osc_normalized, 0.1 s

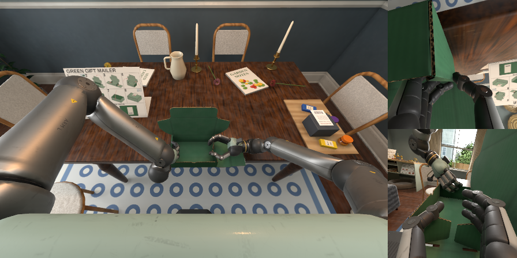R 464 -89 849, -5 100 1, 98 4 22, 35, tips 0 -26 144, 23 28 146, 0 27 146, -23 26 146. L 480 118 832, 78 -2 -63, 18 97 19, 4, tips 0 8 143, 23 -20 145, 0 -14 148, -23 -4 144. Base. Head 0 55. Camera 123 -1 1498, 57 0 -82, 0 -100 0

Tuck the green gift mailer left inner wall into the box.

[-0.002, -0.001, 0.000, 0.000, 0.000, 0.000, 0.40, 0.000, 0.000, 0.000, 0.000, 0.000, 0.000, 0.000, 0.000, 0.000, 0.000, 0.000, 0.000, -0.001, -0.001, -0.014, 0.000, 0.000, 0.000, 1.00, 0.000, 0.000, 0.000, 0.000, 0.000, 0.000, 0.000, 0.000, 0.000, 0.000, 0.000, 0.000, 0.000, 0.000, 0.000, 0.000, 0.000]
